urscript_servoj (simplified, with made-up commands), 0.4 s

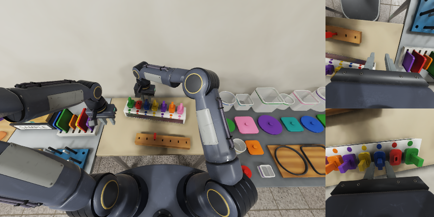R joints -24 67 16 58 -33 71 57, 545 93 139, 0 0 -100, 17 99 0, 30. L joints 0 10 -3 119 -25 53 14, 362 260 196, 0 1 -100, 0 100 1, 30. Torso joints 523. Base. Camera 46 0 747, 58 -1 -81, -1 -100 0
right: servoj([-0.4273, 1.1650, 0.2731, 1.0101, -0.5748, 1.2424, 0.9909])
right: rq_move(185)
left: servoj([-0.0084, 0.1707, -0.0461, 2.0772, -0.4399, 0.9296, 0.2361])
left: rq_move(185)
set_torso([0.523])
set_base([0.000, 0.000, 0.0000])

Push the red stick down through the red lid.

right: servoj([-0.4466, 1.0453, 0.2815, 1.1276, -0.5529, 1.2565, 1.0217])
set_base([0.000, 0.000, -0.0004])
